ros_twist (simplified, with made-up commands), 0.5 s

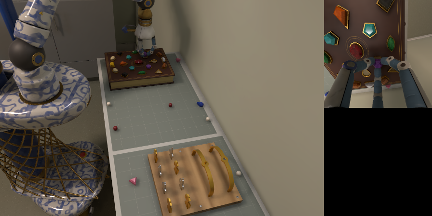R 424 323 78, 0 0 -100, 38 92 0, 17, tips 0 -17 146, 14 8 147, -16 9 146. Base. Camera 545 -653 711, -1 70 -72, 99 8 7

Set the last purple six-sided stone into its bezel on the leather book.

twist: {linear: {x: 0.000, y: 0.000, z: -0.011}, angular: {x: 0.00, y: -0.02, z: 0.03}}
gripper: {position: 0.002}
thumb: {thumb_x: 0.000, thumb_y: 0.000, thumb_z: 0.000}
index: {index_x: 0.000, index_y: 0.000, index_z: 0.000}
middle: {middle_x: 0.000, middle_y: 0.000, middle_z: 0.000}
cmd_vel: {linear: {x: 0.000, y: 0.000}, angular: {z: 0.000}}
